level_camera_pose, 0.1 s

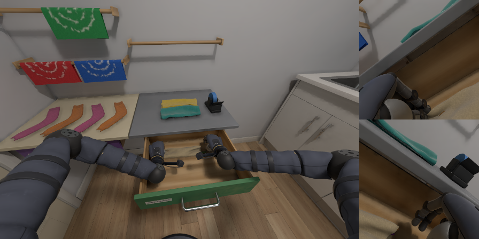R 155 549 445, -7 90 44, 0 -44 90, 21, tips 15 28 124, 23 65 125, 6 65 125, -10 40 66, -21 39 59. L -103 569 429, -4 84 55, 17 55 -82, 0, tips 15 -44 125, 26 -50 126, 5 -46 125, -10 -43 56, -22 -42 51. Base. Head 0 39. Camera 1255, 0 63 78, 100 0 0
R539637361493590544500456590021t500500500i500500500m500500500r500500500l500500500 L474642357496584555517555418000t500500500i500500500m500500500r500500500l500500500 B500500500 E500500

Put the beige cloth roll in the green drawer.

R540637361495591541502459591021r500500499 L474642357496584555517554418000t502483493i496510496m500506497
